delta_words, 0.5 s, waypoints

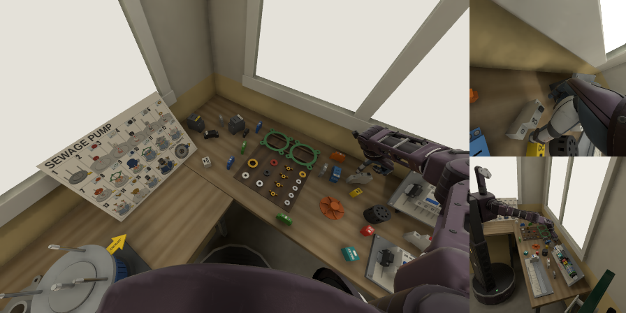R 522 573 317, -1 98 -17, 100 0 -2, 48, tips 13 -2 105, 12 81 105, 5 36 62, -8 34 56, -18 33 50. Base. Camera 662, 0 83 56, 100 0 0

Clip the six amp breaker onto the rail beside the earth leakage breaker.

R down 28 near 1 tipaway 0 open 1t500500500i500500500m500500499r500500500l500500500 B500500500
